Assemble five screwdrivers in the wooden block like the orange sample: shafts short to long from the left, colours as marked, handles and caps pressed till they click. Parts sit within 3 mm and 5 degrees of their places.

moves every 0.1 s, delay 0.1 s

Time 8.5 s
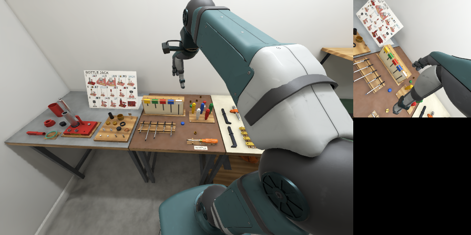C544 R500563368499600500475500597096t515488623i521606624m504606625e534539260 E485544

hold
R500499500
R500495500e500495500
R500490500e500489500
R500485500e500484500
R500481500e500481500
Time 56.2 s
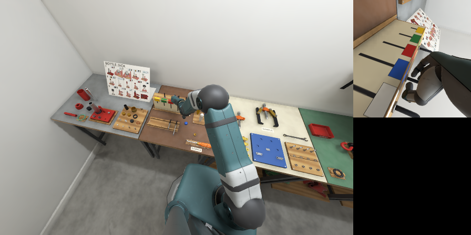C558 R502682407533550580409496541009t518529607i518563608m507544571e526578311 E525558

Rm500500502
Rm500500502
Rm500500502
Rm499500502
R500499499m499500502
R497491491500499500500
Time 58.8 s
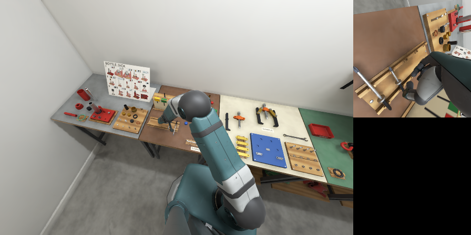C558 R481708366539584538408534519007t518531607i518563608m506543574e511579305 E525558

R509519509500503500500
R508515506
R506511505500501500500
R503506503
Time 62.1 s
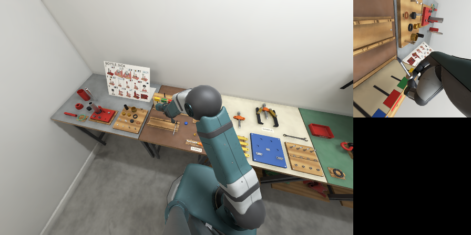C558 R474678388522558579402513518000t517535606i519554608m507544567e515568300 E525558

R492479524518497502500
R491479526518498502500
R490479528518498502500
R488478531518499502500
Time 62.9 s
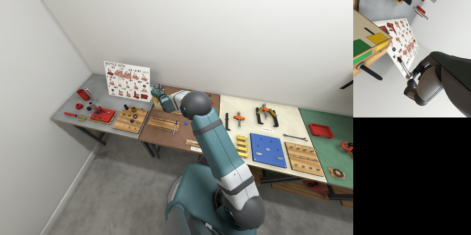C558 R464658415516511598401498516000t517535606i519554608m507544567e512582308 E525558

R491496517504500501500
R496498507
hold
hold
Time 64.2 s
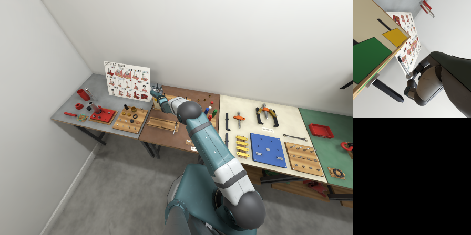C558 R461668424516501599401498516000t517535606i519554608m507544567e510601313 E525558

hold
hold
R500498493
R499498488500499500500
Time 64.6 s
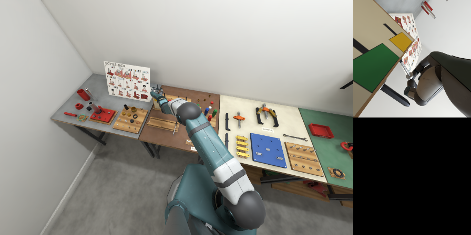C558 R461670424516501599401498516000t517535606i519554608m507544567e510602314 E525558

R498502485498499501500
R498509486495499501500
R499512492492499501500
R500512498489500502500
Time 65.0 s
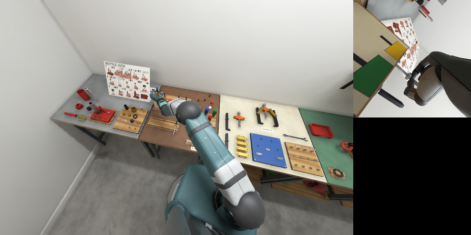C558 R460672418514505599401498514000t517535606i519554608m507544567e509599312 E525558

R500512500488501502500
R500512500488501501500
R500512500491501501500
R500510500495501501500
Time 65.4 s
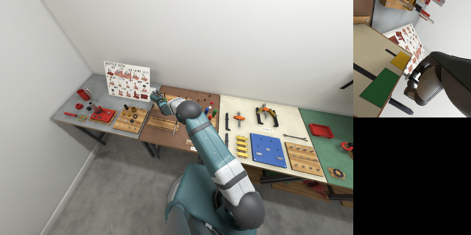C558 R460678418515522597401498516000t517535606i519554608m507544567e509597312 E525558

R500506499t500501500i500499500
R500502499499500500500t500499500i500501500
Rt500496500i500503500
Rt500494500i499505500
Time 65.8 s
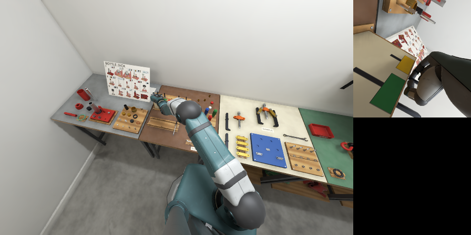C558 R460681417515526595401498516000t517535606i519555608m507544567e509598312 E525558

Rt500493501i499509499m500500502
Rt500499501i499506500
Rm500500502
Rm500500505
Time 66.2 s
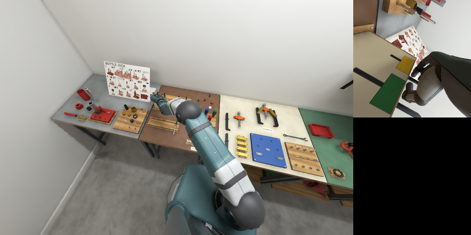C558 R460681417515527595401498516010t517528606i518563607m507544569e509598312 E525558

hold
hold
R499493490500499500500
R499488479499498500500
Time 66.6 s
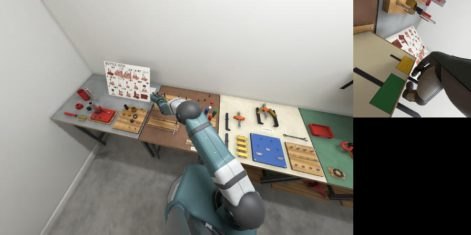C558 R460681417515527595401498516008t517530607i518563608m507543573e509598312 E525558

R504491468496498499500
R511498462492499498500
R517506462488500497500
R521512463486501496500i500499500
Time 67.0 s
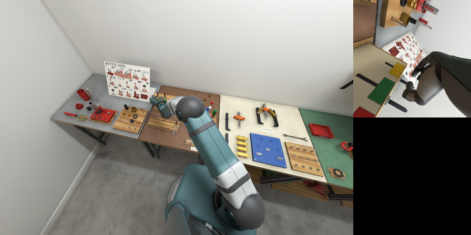C558 R461678404513532594401500514008t517530607i518563608m507543574e509586308 E525558

R522514466485502495500
R521515469484502495500
R520515472484503495500
R520515473484503494500
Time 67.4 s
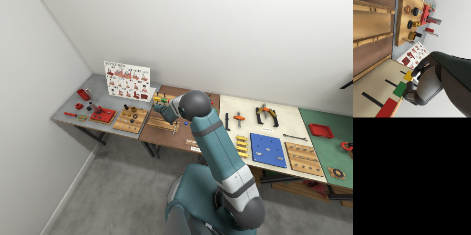C558 R471685387519553583402511515007t517531607i518563608m507543574e512574302 E525558

R520515473484503494500
R520515473484503495500
R520517473484504495500
R521519472485504495500
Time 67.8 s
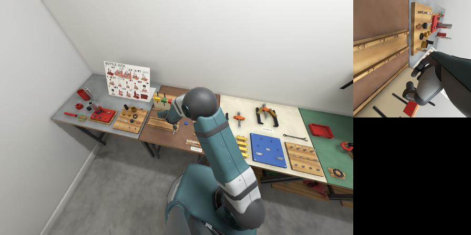C558 R479692376526567569404521516007t517531607i518563608m507543574e514571301 E525558

R522520473486504495500
R522521476488504495500
R518519484491504497500
R513516492494503498500
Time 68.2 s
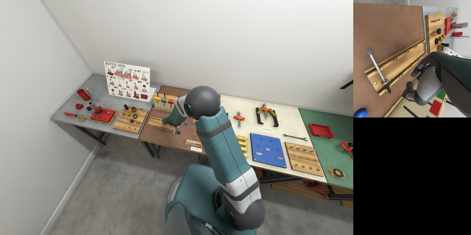C558 R489702362536578551407532516007t517531607i518563608m507543574e515571302 E525558

R507509497
R503503499
hold
hold
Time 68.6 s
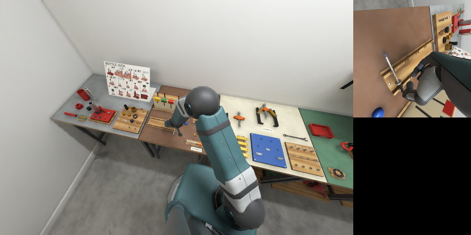C558 R492706361538579547408534517007t517531607i518563608m507543574e516572303 E525558

R504508506500502500500
R508517510500503500500
R509520512500503500500
R509518511500503500500
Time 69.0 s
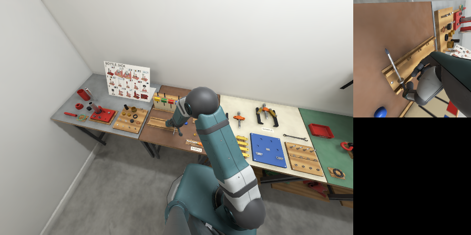C558 R494709363539580546408534519007t517531607i518563608m507543574e516575305 E525558

R508515508500503500500
R506511506
R503506503
hold
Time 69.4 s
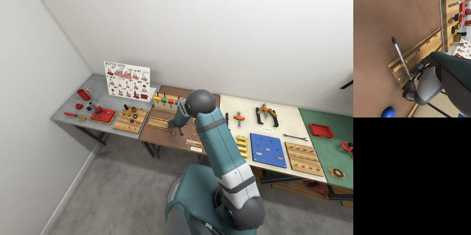C558 R497716367541580545409534522007t517531607i518563608m507543574e517582309 E525558

Ri500501500
Rt500505500i500495500
hold
hold
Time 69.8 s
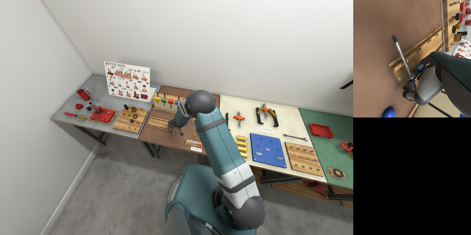C558 R497717367541580545409534522003t517534607i518559608m507543574e517582309 E525558

Ri501495500
Rt500502500i501495500
Rt500497500i501495500
Rt500499499i500499499
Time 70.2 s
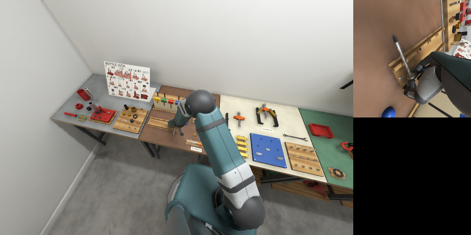C558 R497717367541580545409534522000t517535607i519555609m507544574e517582309 E525558

Rt501502497i500498497m500500497
hold
Rt501504499i501496499m500500497
Rt500503500m500500497
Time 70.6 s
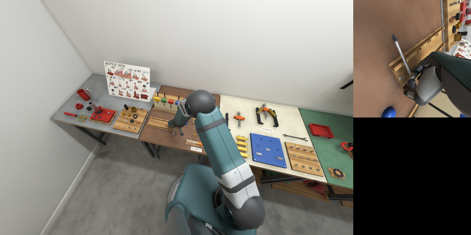C558 R497717367541580545409534522000t518535605i519554607m507544571e517582310 E525558

Rm500500497
Ri500497498m500500497
R499496500t500502499m500500497
R497490501i500498498
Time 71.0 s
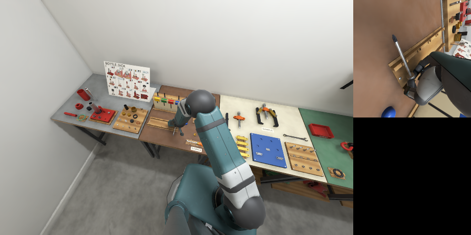C558 R497717367541580545409534522000t518535606i519554608m507544568e517582309 E525558

R494480500501499500500t500501499i500498499m499500500
R493470497502498501500i500499499
R493461495504498502500t500501500m500500502
R495455495507497503500m500500502
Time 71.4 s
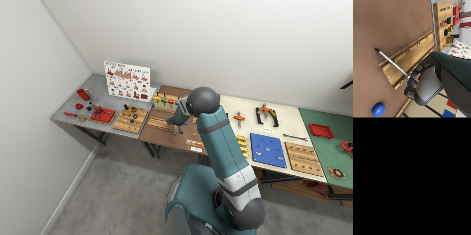C558 R495706367539579547408533521000t518535606i519554608m506544567e517575306 E525558

R497453501510497503500m500500502
R499454511512498504500m500500502
R499457519513500505500i500499500
R499459523514500505500m500500502
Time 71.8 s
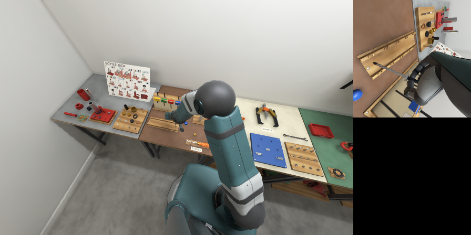C558 R493686369533572561406524523000t518535607i519555608m506543569e521562297 E525558

R499460525515499504500
R499461527516500504500
R498461529516500504500
R498463530515500504500
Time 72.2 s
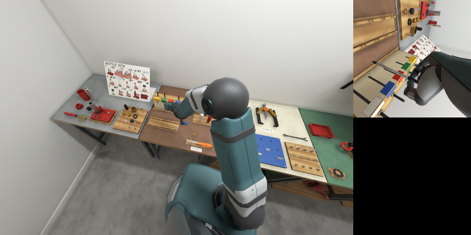C558 R492665383528556578404511527000t518535607i519555608m506543571e525556292 E525558

R498465531515501504500
R497466533514501503500
R496470535512501502500
R495475537510501502500
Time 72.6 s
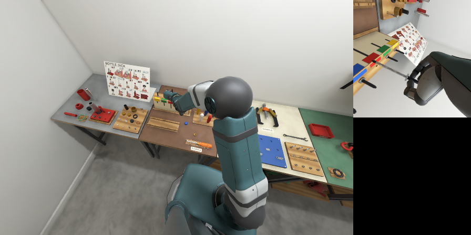C558 R490651396526543587404501529000t518535607i519555608m506543571e526556293 E525558

R495483534508501501500
R495490527505501501500
R496496516
R498499506
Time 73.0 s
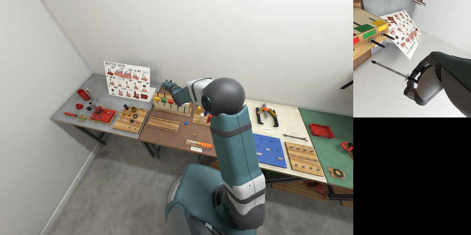C558 R489644410527535590405496530000t518535607i519555608m506543571e526560297 E525558

hold
hold
hold
hold
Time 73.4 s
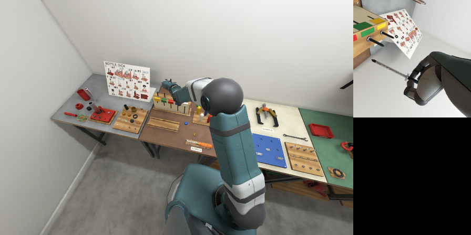C558 R488644410527535590405496530000t518535607i519555608m506543571e525561298 E525558

R500511500
R500523501500500501500
R500529502
R500528501501500501500
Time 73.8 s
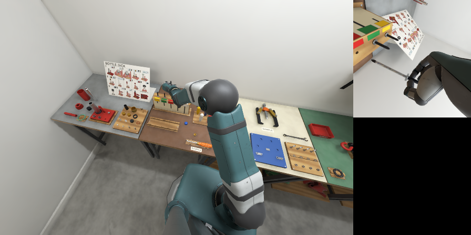C558 R488651411527535590405496530000t518535607i519555608m506543571e524564300 E525558

R500520500501500501500
R500513499
R500506499
hold
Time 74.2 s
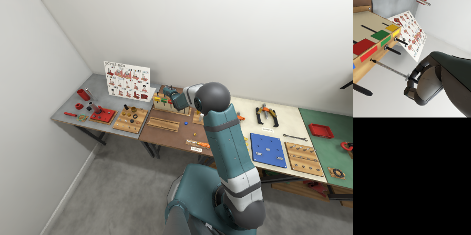C558 R488659411527534590405495530000t517535607i519555608m506543571e523570305 E525558

hold
R500496500
R500493500
R500493499500500499500
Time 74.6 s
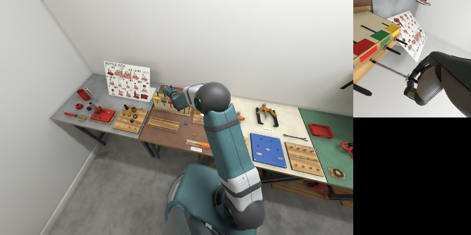C558 R488658411527534590405495530000t517535607i519555608m506543571e523570304 E525558

R500496497500499498500
hold
hold
hold
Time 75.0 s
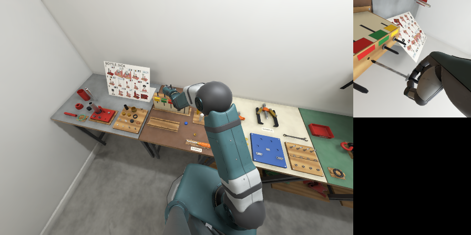C558 R488657410527534590405496530000t517535607i519555608m506543571e523568303 E525558

R501500500502500502500
R501501500504500503500
R501504500
R500505500
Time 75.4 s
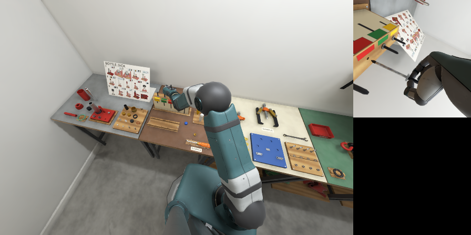C558 R488658410526531591405493530000t517535607i519555608m506543571e523570304 E525558

R500504500500500500500
R500504499
R500503500
hold
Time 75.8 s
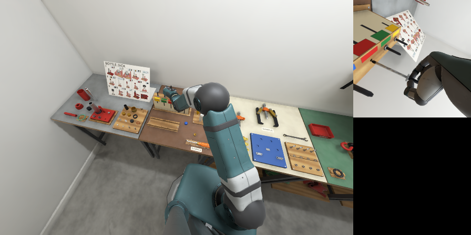C558 R488659410526531591405493530000t517535606i519555608m506543571e523571305 E525558

hold
hold
R501496500
R500493499
R500493499
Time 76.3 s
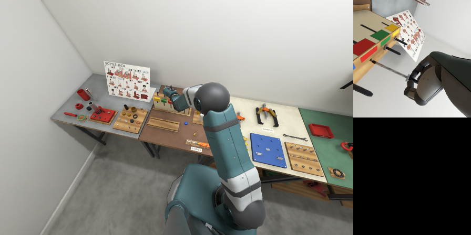C558 R488658410526531591405493530000t517535606i519555608m506543571e523571305 E525558

R499496499500500499500
hold
hold
R500499499500500500500
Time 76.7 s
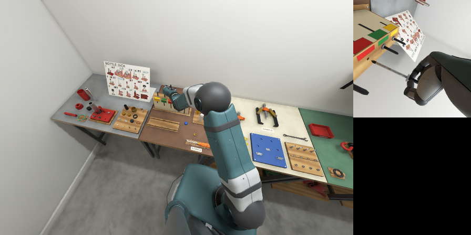C558 R488657410526531591405494529000t517535607i519555608m506543571e523569304 E525558

hold
hold
R500501500501500500500
R500502500
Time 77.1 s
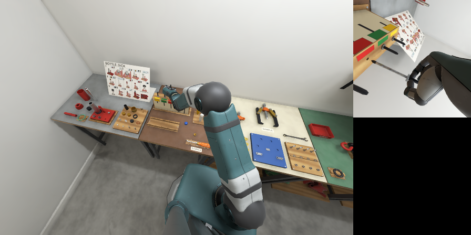C558 R488657410526531592405494529000t517535607i519555608m506543571e523569304 E525558

R500503500501500500500
R500504500
R500505499
R500505499
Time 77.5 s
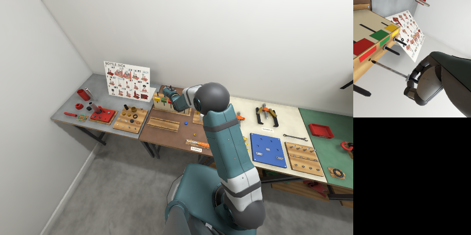C558 R488659410526530592405493529000t517535607i519555608m506543571e522571305 E525558

hold
R501501500
hold
R500500500
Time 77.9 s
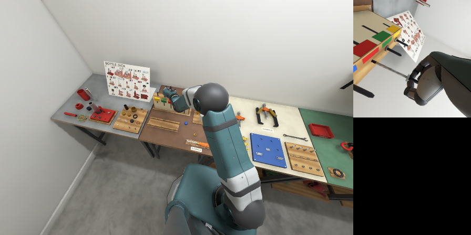C558 R488660410526530592405493529000t517535606i519555608m506543571e522571305 E525558

R500501500
R501506502
R501512504
R501521503
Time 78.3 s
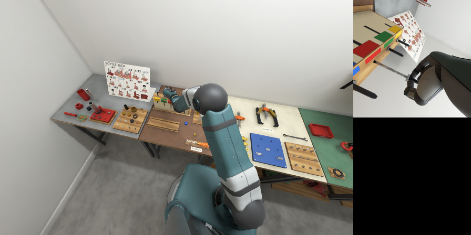C558 R488662410526530592405494529000t517535607i519555608m506543571e522572306 E525558

R501530501
R500534500
R500532500
R500526499
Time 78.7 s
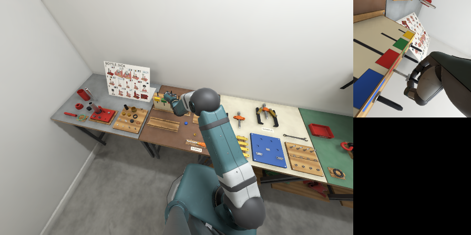C558 R488675411526530592405494529000t517535606i519555608m506543571e520581311 E525558

R500519499
R500511499t500501500i500499500
Rt500499500i500501500
Rt500496501i500503500
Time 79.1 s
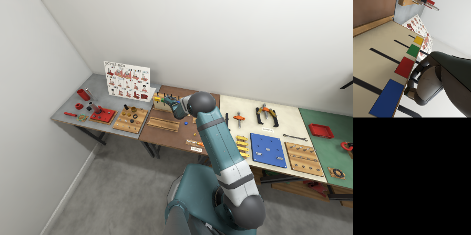C558 R488682411526530592405494529000t517535607i519555608m506543571e519588313 E525558

Rt500494501i499506500
Rt500494500i499508500m500500502
Rt500498499
Rt500501499m500500502
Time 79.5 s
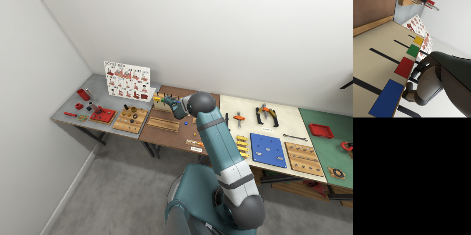C558 R488681411526530592405494529009t517529607i518562608m506543572e519588313 E525558

Rm500500502
Ri500500499
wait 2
R498494492500499500500
R496487483500498500500
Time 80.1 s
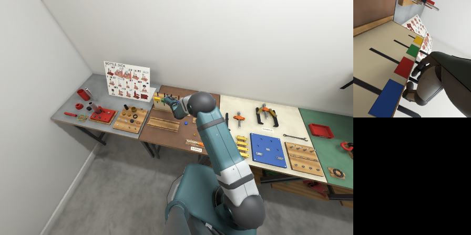C558 R488681411526530592405494529008t517530606i518564607m506543574e519588313 E525558

R494483476500498500500
R493482474500497500500
R494484478
R496488484500498500500
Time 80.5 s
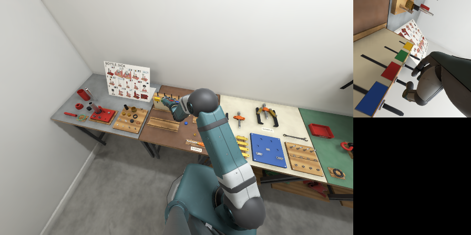C558 R485675401523530593404493526008t517530606i518564607m506543574e518579309 E525558

R499494492
R500498498
hold
hold
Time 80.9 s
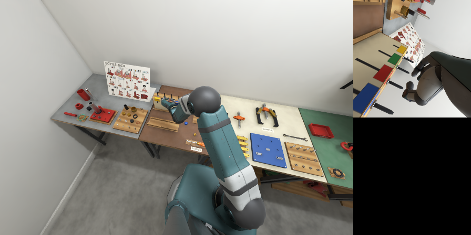C558 R484671397521530593403493524008t517530606i518564607m506543574e518575306 E525558

hold
Rt501497504i499504506m500500504
Rt501486514i499517516m499505523
Rt501470518i501532517m497528544
Rt499466512i504534509m498552544
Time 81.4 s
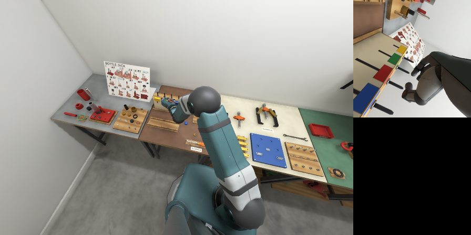C558 R484671397521530593403493524015t518526612i517570616m506543581e518575306 E525558

Rt497471503i505521502m498552527
Ri503511499m501538508
Rm501519500
hold
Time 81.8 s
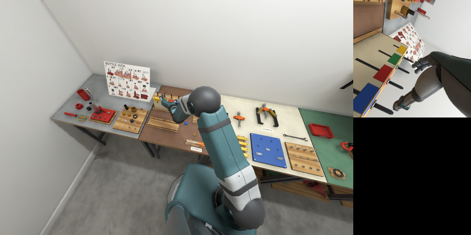C558 R484671397521530593403493524096t516490624i521604625m503598626e518575306 E525558

hold
hold
hold
hold
R508488503496502502500t500515501i500489501m500489500
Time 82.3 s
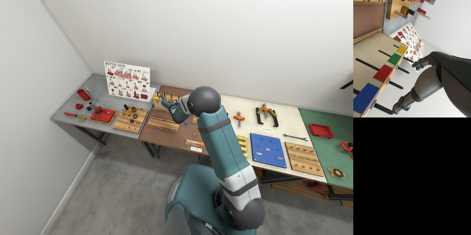C558 R484671397521530593403493524096t515488623i521605625m504607625e518575306 E525558

R518477506492505505500t500516501i500488501m500487500
R527479509490508507500t499514501i500488500m500488500
R533486512489510508500t499512500i500491499m500488500
R534492513488510509500t500513500i500489500m500488500
